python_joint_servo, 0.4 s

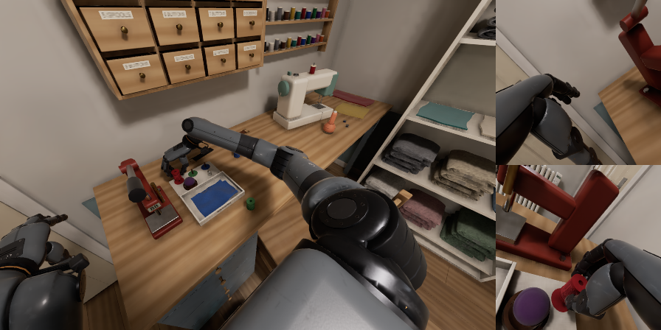R joints 48 44 -35 75 97 -64 -47, 669 -145 59, 3 21 -98, 35 91 21, 24, tips 17 26 124, 25 67 125, 6 65 124, -14 61 121. L joints 0 12 -23 138 -15 -77 24, 518 167 156, 43 0 -90, -90 1 -43, 96, tips 17 13 122, 29 -106 123, 6 -107 125, -18 -107 121. Torso joints 575. Base. Head -41 43. Camera 113 -54 555, 55 -48 -69, -66 -75 0
right.servo_j([0.844, 0.764, -0.617, 1.315, 1.687, -1.122, -0.825])
right.gripper.move(0.024)
right.move_thumb(0.017, 0.026, 0.124)
right.move_index(0.025, 0.067, 0.125)
right.move_middle(0.006, 0.065, 0.124)
right.move_ring(-0.014, 0.061, 0.121)
left.servo_j([0.006, 0.207, -0.395, 2.411, -0.257, -1.337, 0.426])
left.gripper.move(0.096)
left.move_thumb(0.017, 0.013, 0.122)
left.move_index(0.029, -0.106, 0.123)
left.move_middle(0.006, -0.107, 0.125)
left.move_ring(-0.018, -0.107, 0.121)
torso.move(0.575)
base.move(0.000, 0.000, 0.000)
head.move(-0.718, 0.756)

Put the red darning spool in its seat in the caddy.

right.servo_j([0.836, 0.752, -0.621, 1.298, 1.682, -1.113, -0.844])
right.gripper.move(0.009)
right.move_thumb(0.018, 0.039, 0.121)
right.move_index(0.024, 0.059, 0.123)
right.move_middle(0.006, 0.062, 0.123)
right.move_ring(-0.014, 0.062, 0.121)
